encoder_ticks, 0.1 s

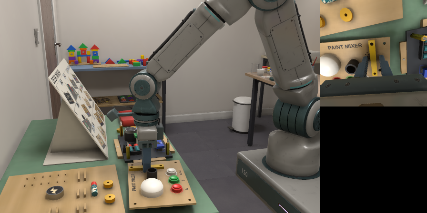R joints -23 25 -36 118 22 43 -19, 489 -49 39, 1 0 -100, -13 -99 0, 28. Torso joints 434. Base. Camera 640 666 423, -25 -93 -29, -97 26 0
1784,2337,1639,3391,2300,2533,1833,28,434,0,0,2048

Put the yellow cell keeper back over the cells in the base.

1783,2338,1640,3390,2300,2534,1834,0,434,0,0,2048
